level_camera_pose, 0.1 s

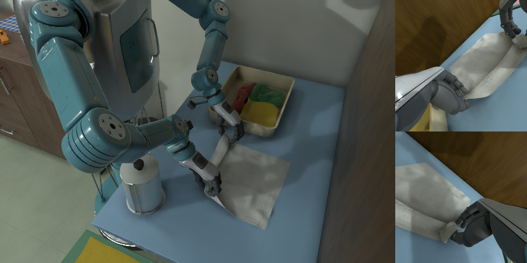R 26 751 537, 4 100 1, 83 -3 -56, 22, tips 16 28 125, 21 65 126, 4 65 125. L 105 752 744, 0 100 -6, -86 4 51, 19, tips 15 -30 124, 21 -64 125, 4 -64 125. Base. Camera 1582, 0 70 72, 100 0 0
R507688384504600501583497444022t500500500i500500500m500500500 L526688436500600494414504551019t500500500i500500500m500500500 B500500500

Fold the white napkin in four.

R504686384502600500581499442028t500498500i500502500m500503500 L523687437500600494414503551026t500504500i500497500m500497500
